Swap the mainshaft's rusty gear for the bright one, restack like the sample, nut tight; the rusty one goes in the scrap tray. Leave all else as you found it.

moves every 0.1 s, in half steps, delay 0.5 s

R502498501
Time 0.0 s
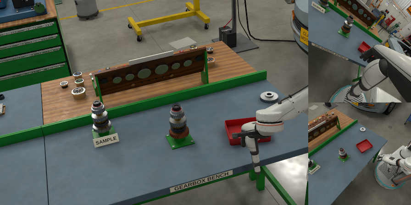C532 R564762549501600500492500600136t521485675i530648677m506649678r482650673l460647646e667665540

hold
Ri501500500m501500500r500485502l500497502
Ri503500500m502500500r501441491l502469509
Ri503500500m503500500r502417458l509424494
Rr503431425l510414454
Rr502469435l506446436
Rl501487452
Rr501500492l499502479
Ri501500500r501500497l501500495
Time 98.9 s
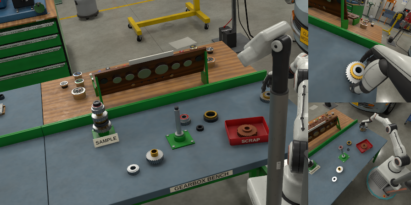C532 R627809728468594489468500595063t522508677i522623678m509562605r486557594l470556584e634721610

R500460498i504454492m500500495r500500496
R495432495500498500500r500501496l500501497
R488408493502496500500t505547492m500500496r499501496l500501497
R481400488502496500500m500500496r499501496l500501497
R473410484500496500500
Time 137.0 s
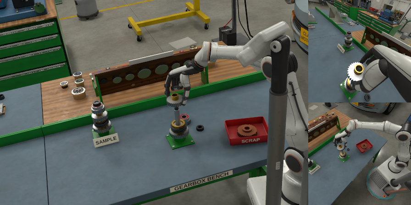C532 R496752654476594476429500571051t521517677i521614678m509564589r485561580l469559572e591673563

R505506497
R505514497t503538493i504463492
R504516499
R504516499t503539493i503461492
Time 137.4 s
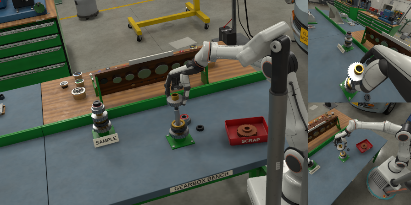C532 R496752654476594476429500571051t521517677i521614678m509564589r485561580l469559572e591672562

R503514497t503540492i503460491
R503516497
R502520500
R502532500t503539493i505462492
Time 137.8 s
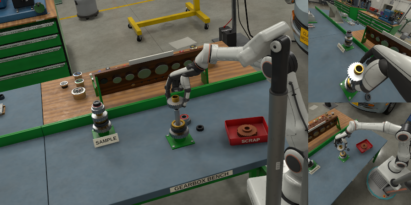C532 R496755654476594476429500571051t521517677i522614678m509564589r485561580l469559572e591673563

R504548499
R503558497t503538493i505463493
R503560497
R504550499
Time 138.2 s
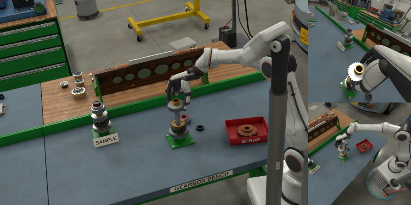C532 R496760654475594476429500571051t521517677i520614678m509564589r485561580l469559572e591673564

R504532499
R504516499
R503510497
R503506497
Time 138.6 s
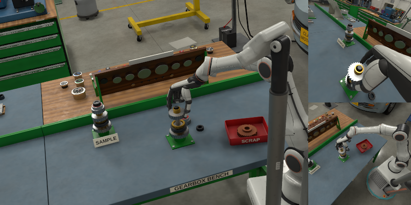C532 R496773654476594475429500571051t521517677i520614678m509564589r485561580l469559572e589675567

R504500499
hold
hold
R502492500
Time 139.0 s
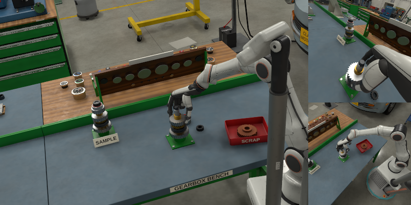C532 R496781654476594475429500571051t521517677i520614678m509564589r485561580l469559572e587677569

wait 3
R503498497t501534494i504466494
Rt501516499i502484499
Rt500499500i500501500
hold
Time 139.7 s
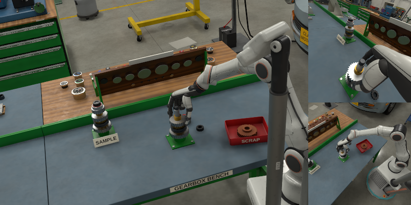C532 R496782654476594476429500571051t521517677i520614678m509564589r485561580l469559572e587677570

R501498498t500498500i500501500
Rt500498500i500501500r501500500l499500500
Rt500497500i500503500
Rt500492500i500509500m500498507r500500504l500498505
Rt500491500i500510500m500497510r500498505l501498504
Rt500494500i501507500m499499512r500497510l501498508
Ri501502500m499500509l501500505
R503484497m500500506r499500505l501500504
R503466497m500500503r500500503l501500502
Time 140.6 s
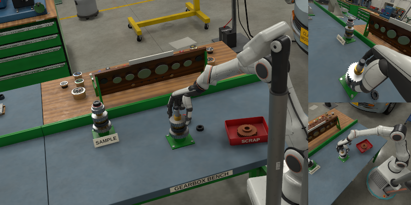C532 R496782654475594476429500571057t521513677i520618678m509564589r486561580l468559572e587677570

R501436498t500501500m500500502r500500503l501500502
R501412498l500500502
R502398500l500499502
R504396499l501499502
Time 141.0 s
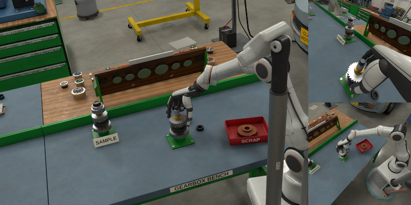C532 R496782654475594476429500571068t521505677i521627678m509562600r486558588l469556579e587677570

R505416511500500498500t500504500i500496500l501499501
R510442531500502498500
R514474556500504500500t500504500i500496500
R519496578500504500500t500504500i500496500
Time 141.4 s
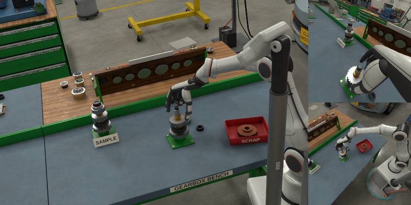C532 R496770654475594476429500571068t521505677i521627678m509562605r486558593l469557583e589674566

R520514584500504500500i500496500
R521526579500506502500t500504500i500496500
R519538569500506502500t500504500i500496500m500500499
R518550564500508502500t500499500i500500499m500501500
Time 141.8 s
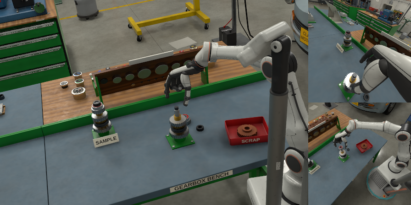C532 R497752657476594476430500571063t521508677i521624678m509562606r486558593l470555585e591673564

R513564554502508501500t500503500i500497500m500501500
R511576547502508501500t500500499i500501500m500500501
R509586535502508501500t500501500
R509596527502508501500
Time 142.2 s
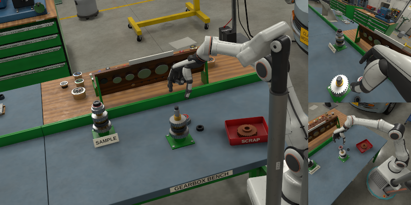C532 R501754674475594476432501574057t521512677i521619678m509562606r486558593l470555584e588680576

R509600518502506500500
R507600511502506500500
R503584503502506501500
R502560500
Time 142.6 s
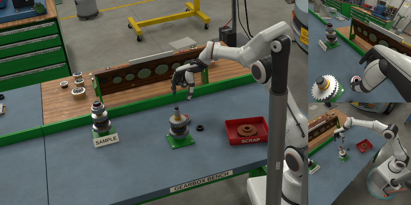C532 R504768687474594477436501577053t521515677i521617678m509562605r486558593l470555584e586688586

R501532498
R501510498
hold
hold
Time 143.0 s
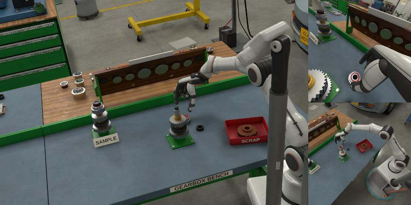C532 R505789692473594478439501579055t521514677i521618678m509562606r486558593l470555584e584694592

R501512498
R501528498
R501540498
R501540498
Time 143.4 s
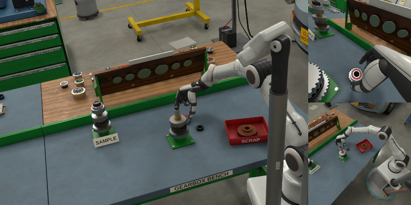C532 R505798692472594479440500580055t521514677i521618678m509562606r486558593l470555584e583697594

R503532497
R503522497500502500500
R502508500
hold
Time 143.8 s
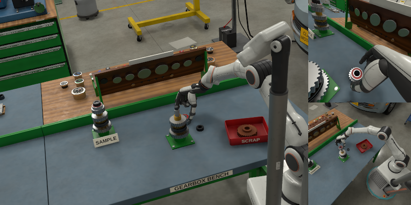C532 R505801692472594480440500580055t521514677i521618678m509562606r486558593l470555584e583698595

hold
Rt500502500i500497500
Rt500508500i500492500
Rt500511500i500488500
